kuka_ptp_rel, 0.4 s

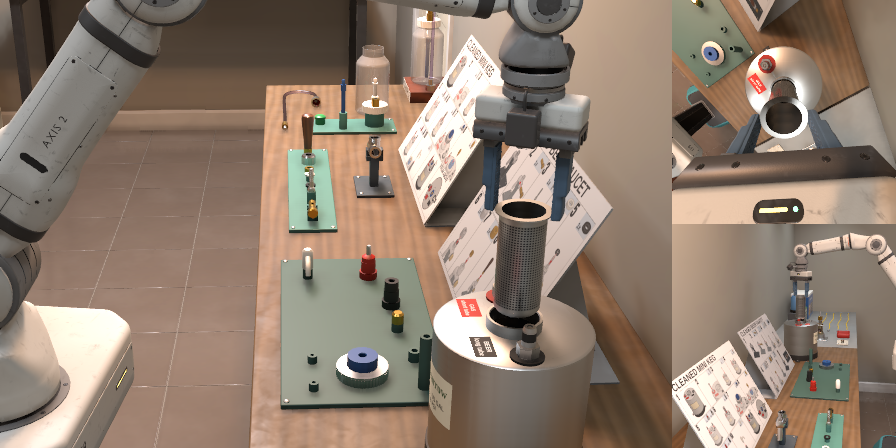R joints -6 29 70 0 80 115, 657 63 1143, 1 0 -100, 95 -32 1, 62. Torso joints 489. Camera 546 -947 1556, -8 91 -40, 100 10 1

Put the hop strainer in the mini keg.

PTP_REL {A1 0.05, A2 0.37, A3 3.61, A4 0.00, A5 -3.98, A6 -0.04}
GRIP(56.7)
